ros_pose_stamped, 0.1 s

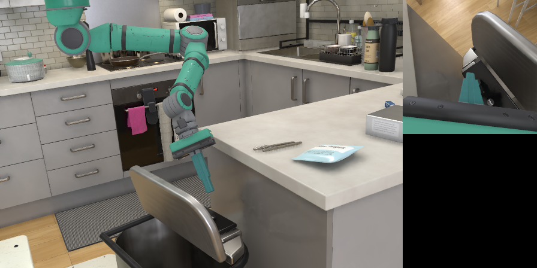R 277 -580 805, 5 -55 -83, -80 47 -36, 0. Camera -211 -1590 1341, 40 86 -31, 89 -45 -8
pose: {position: {x: 0.2769, y: -0.5795, z: 0.8049}, orientation: {x: 0.437, y: -0.851, z: 0.270, w: 0.109}}
gripper: {position: 0.0000}

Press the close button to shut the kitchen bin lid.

pose: {position: {x: 0.2773, y: -0.5787, z: 0.7597}, orientation: {x: 0.413, y: -0.862, z: 0.276, w: 0.098}}
gripper: {position: 0.0002}
